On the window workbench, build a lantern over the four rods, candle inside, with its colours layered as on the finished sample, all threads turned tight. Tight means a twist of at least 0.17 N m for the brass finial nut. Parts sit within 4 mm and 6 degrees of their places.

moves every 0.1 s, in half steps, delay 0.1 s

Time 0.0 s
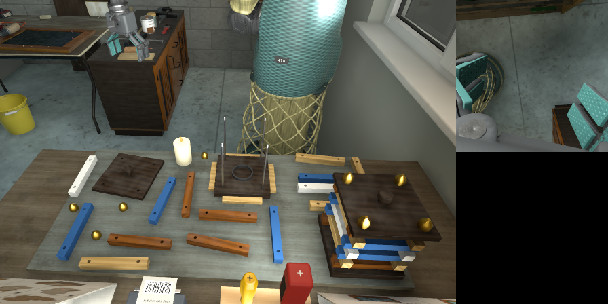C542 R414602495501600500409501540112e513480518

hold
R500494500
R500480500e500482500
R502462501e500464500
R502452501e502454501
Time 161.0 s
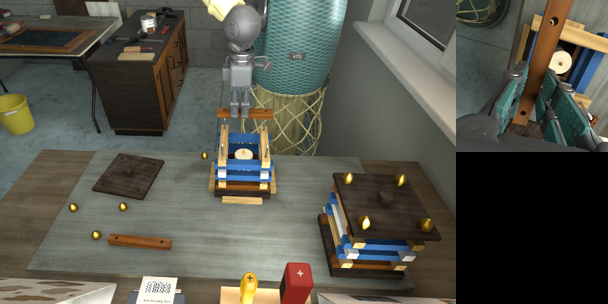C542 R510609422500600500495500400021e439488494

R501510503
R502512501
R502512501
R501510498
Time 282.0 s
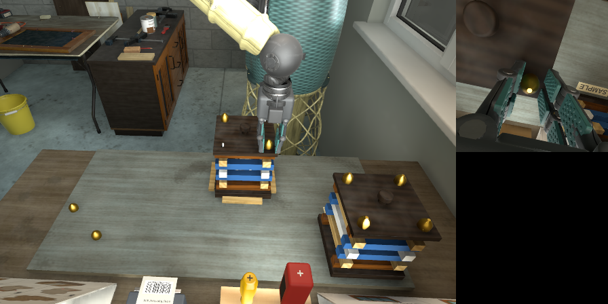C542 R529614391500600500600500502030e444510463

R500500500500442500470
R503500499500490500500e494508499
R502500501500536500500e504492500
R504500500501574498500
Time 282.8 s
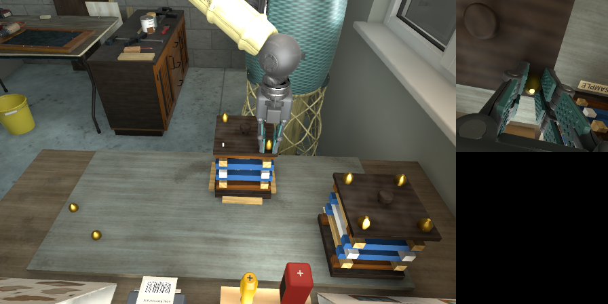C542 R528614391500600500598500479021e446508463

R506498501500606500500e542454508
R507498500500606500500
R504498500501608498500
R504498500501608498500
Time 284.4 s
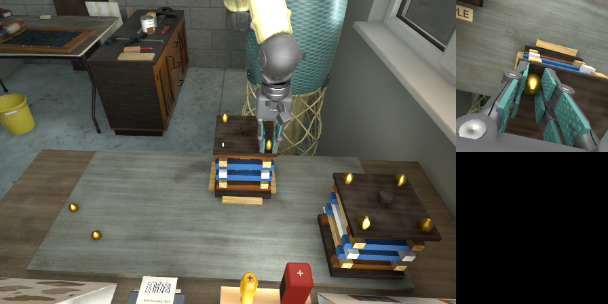C542 R528615391500600500401500514021e501473472

R504498498500538500500e528494504
R504498498500538500500
R504498498500538500500
R504496498500546500500
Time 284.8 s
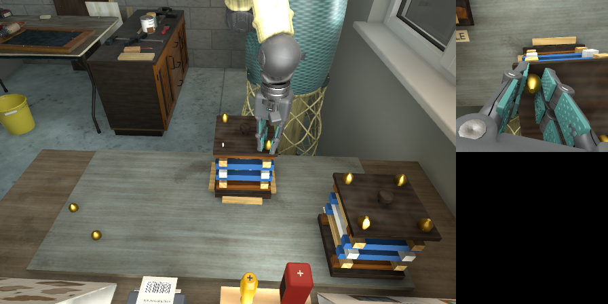C542 R528615391501600500408500540021e507472473

R504496498500550500500
R504496498500534500500
hold
R502496497498504499500
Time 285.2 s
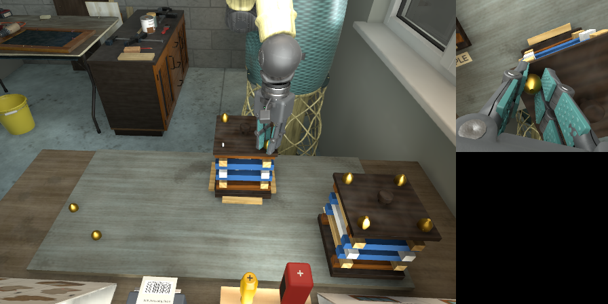C542 R528615391500600500424500565021e515471474

hold
hold
R502500501500500500500
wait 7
R500500500500496500510
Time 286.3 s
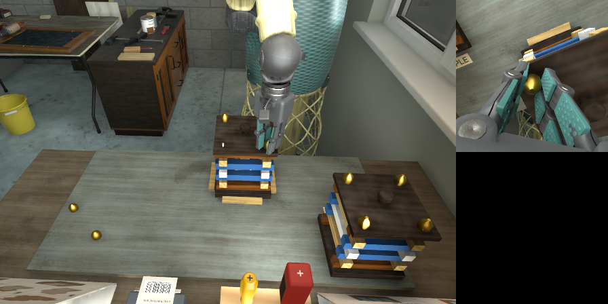C542 R528615391500600500424500566021e515471474

R503498499498478499509
R504498498498454499500
R501500498500428500500
R499500497500406500500
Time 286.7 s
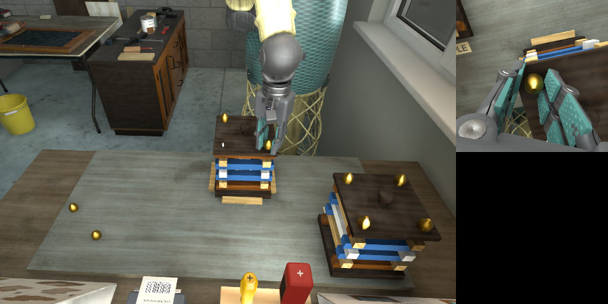C542 R529615391501600500411501545030e511472474

R500498500500398500500
R500500500500396500500e407524491
R500500500499396502500
R500500500500396500500
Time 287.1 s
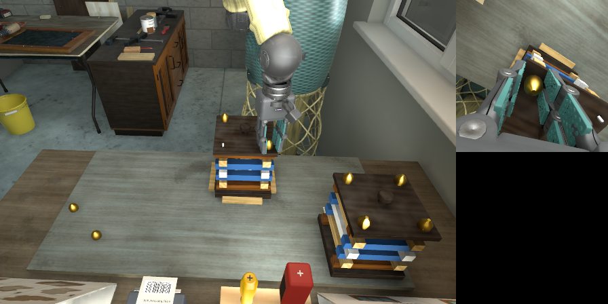C542 R529615391501600500402501480030e493476471

R502500501500396500500
R502500501498396499500e413544488
R502500501500396500500
R500500500500394500500
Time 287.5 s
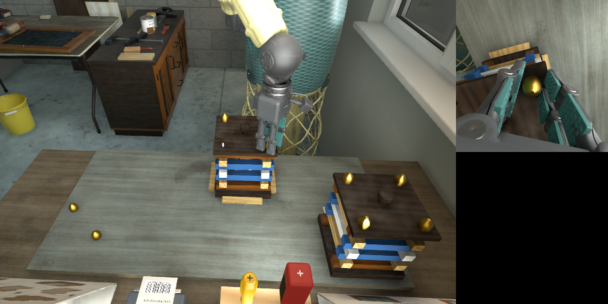C542 R529614391500600500453500412030e475483469

R502502501500396500500
R502502501500396500500e434552489
R500500500500396500500
R500500500500396500500
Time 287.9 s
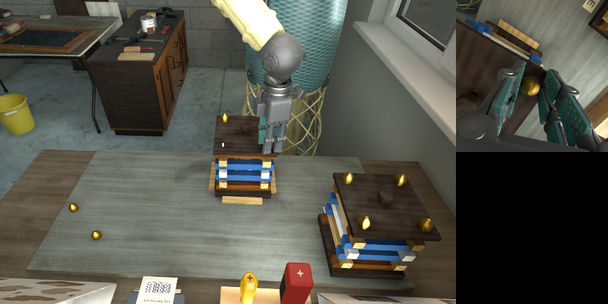C542 R529614391500600500530500405030e460494466

R502500501498394499500
R503500502498394499500e451550491
R502500501500396500500
R500502500500396500500
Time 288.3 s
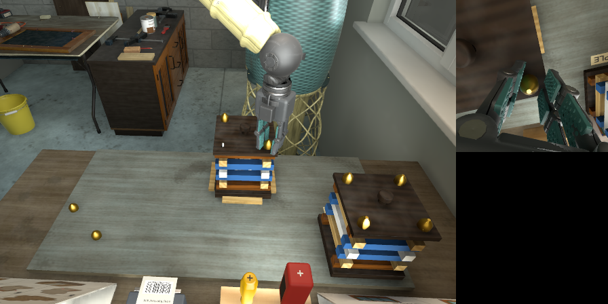C542 R529614391501600499584499446030e449504464

R502502501500396500500e468546491
R502500501500398500500
R500502500500416500500
R501500498500442500470
